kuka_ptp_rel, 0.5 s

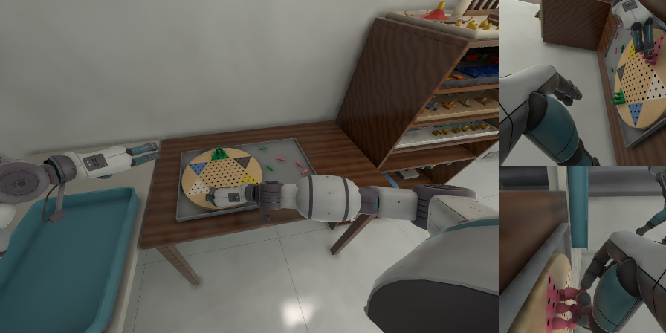R joints 47 56 -58 116 1 -11 -10, 651 -115 67, 85 11 -52, 1 97 22, 0, tips 25 43 134, 27 70 136, 9 56 78. L joints 63 52 -42 115 80 -40 -67, 730 113 266, 72 -24 -66, 12 97 -22, 119, tips 21 14 152, 30 -130 154, 6 -130 154. Torso joints 481. Base. Camera 187 -35 684, 62 -30 -72, -44 -90 0

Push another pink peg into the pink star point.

R: PTP_REL {A1 -0.56, A2 -0.27, A3 0.26, A4 -0.46, A5 -0.36, A6 0.40, A7 -0.09}
R: GRIP(0.3)
R: SET_thumb({thumb_x 1.0, thumb_y 0.8, thumb_z -0.9})
L: PTP_REL {A1 0.02, A2 -0.03, A3 -0.01, A4 -0.06, A5 0.03, A6 -0.01, A7 -0.04}
